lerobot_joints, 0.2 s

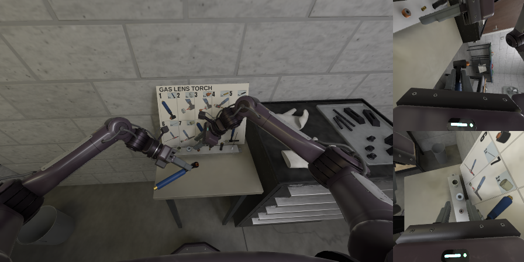R joints 55 31 -58 79 -68 -5 -139, 557 -28 86, 9 60 -80, 99 -15 0, 37. L joints 47 40 -58 91 -70 26 -86, 417 14 123, -30 -82 -48, -43 -33 84, 13. Torso joints 803. Base. Camera 135 -3 652, 66 -4 -75, -6 -100 0
{"right_j1.pos": 54.8, "right_j2.pos": 30.7, "right_j3.pos": -58.0, "right_j4.pos": 78.6, "right_j5.pos": -68.0, "right_j6.pos": -4.8, "right_j7.pos": -139.4, "right_grip.pos": 34, "left_j1.pos": 46.8, "left_j2.pos": 40.0, "left_j3.pos": -57.5, "left_j4.pos": 90.9, "left_j5.pos": -70.4, "left_j6.pos": 26.3, "left_j7.pos": -86.4, "left_grip.pos": 11, "t1.pos": 803.4, "forward.pos": 0.0, "left.pos": 0.0, "turn_left.pos": 0.0}

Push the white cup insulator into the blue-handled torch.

{"right_j1.pos": 55.0, "right_j2.pos": 27.6, "right_j3.pos": -59.5, "right_j4.pos": 74.4, "right_j5.pos": -66.3, "right_j6.pos": -5.3, "right_j7.pos": -141.4, "right_grip.pos": 34, "left_j1.pos": 48.1, "left_j2.pos": 42.4, "left_j3.pos": -59.6, "left_j4.pos": 91.6, "left_j5.pos": -69.4, "left_j6.pos": 29.8, "left_j7.pos": -83.6, "left_grip.pos": 0, "t1.pos": 803.3, "forward.pos": 0.0, "left.pos": 0.1, "turn_left.pos": 0.0}
